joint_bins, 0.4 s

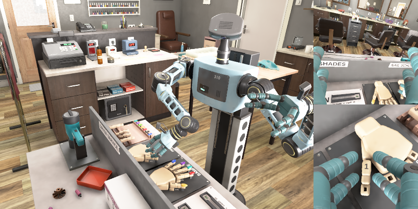R joints 87 -11 -108 70 -126 101 36, 528 18 66, 55 -51 -67, -68 -74 0, 19, tips 19 -18 131, 19 18 131, -19 18 131, -19 -18 131. L joints -2 45 61 123 97 -73 85, 423 430 393, 92 -40 -7, -37 -90 24, 112, tips 19 66 131, 19 -66 131, -19 -66 131, -19 66 131. Torso joints 664. Base. Camera 1051 706 704, -57 -71 -42, -78 62 1

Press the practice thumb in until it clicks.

129 130 128 129 128 128 127 40 128 129 128 128 126 128 128 126 128 128 130 128 128 128 128 128 128 128 128 255 128 128 128 128 128 128 128 128 128 128 128 128 128 128 128 128
